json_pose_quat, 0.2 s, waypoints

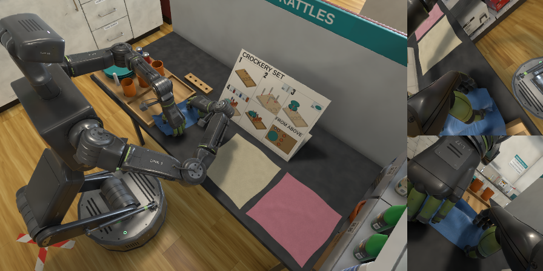R 483 -143 827, -3 34 -94, -5 94 34, 53, tips 16 12 125, 21 81 125, 4 80 125, -13 81 122, -28 83 109. L 347 -137 827, -3 34 -94, -6 94 34, 54, tips 15 -14 125, 21 -83 126, 4 -83 126, -12 -80 122, -27 -83 109. Base. Camera 21 -759 1753, 37 44 -82, 76 -65 0
{"right": {"position": [0.483, -0.143, 0.827], "rotation": [0.012, 0.029, -0.984, -0.174], "gripper": 0.053, "thumb": [0.016, 0.012, 0.125], "index": [0.021, 0.081, 0.125], "middle": [0.004, 0.080, 0.125], "ring": [-0.013, 0.081, 0.122], "little": [-0.028, 0.083, 0.109]}, "left": {"position": [0.347, -0.137, 0.827], "rotation": [0.010, 0.034, -0.984, -0.175], "gripper": 0.054, "thumb": [0.015, -0.014, 0.125], "index": [0.021, -0.083, 0.126], "middle": [0.004, -0.083, 0.126], "ring": [-0.012, -0.080, 0.122], "little": [-0.027, -0.083, 0.109]}, "base": [0.000, 0.000, 0.000]}

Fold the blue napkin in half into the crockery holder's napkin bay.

{"right": {"position": [0.485, -0.141, 0.827], "rotation": [0.010, 0.030, -0.985, -0.171], "gripper": 0.071, "thumb": [0.015, -0.006, 0.123], "ring": [-0.013, 0.080, 0.121]}, "left": {"position": [0.346, -0.133, 0.829], "rotation": [0.011, 0.034, -0.984, -0.177], "gripper": 0.064, "thumb": [0.016, -0.013, 0.125], "index": [0.022, -0.097, 0.124], "middle": [0.003, -0.089, 0.126], "ring": [-0.013, -0.080, 0.122], "little": [-0.028, -0.082, 0.109]}}
